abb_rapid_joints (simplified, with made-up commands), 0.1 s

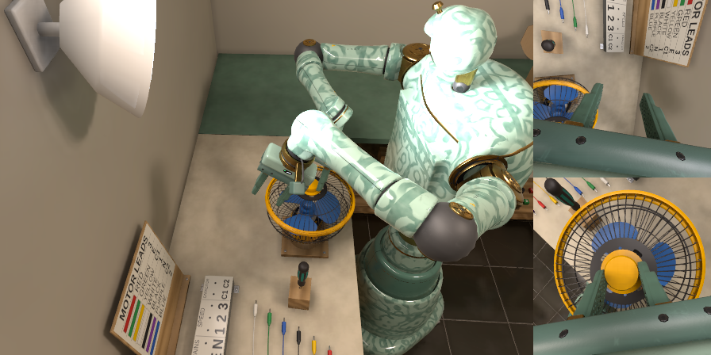R joints 93 24 -88 124 -137 93 27, 380 9 1077, 26 30 -92, 74 -68 -1, 42. L joints 133 40 -109 104 -108 90 -72, 514 176 1244, 42 -4 -91, 86 -30 41, 50. Torso joints 389. Base. Camera 552 761 1964, -4 -66 -75, -100 8 -2
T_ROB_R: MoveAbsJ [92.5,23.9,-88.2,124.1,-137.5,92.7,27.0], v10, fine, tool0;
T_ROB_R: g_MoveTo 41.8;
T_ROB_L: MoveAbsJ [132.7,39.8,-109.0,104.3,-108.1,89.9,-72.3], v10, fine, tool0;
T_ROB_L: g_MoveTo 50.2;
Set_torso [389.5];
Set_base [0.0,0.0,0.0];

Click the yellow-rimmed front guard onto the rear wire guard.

T_ROB_R: MoveAbsJ [90.8,24.1,-89.2,122.9,-138.2,91.2,26.4], v80, fine, tool0;
T_ROB_R: g_MoveTo 31.8;
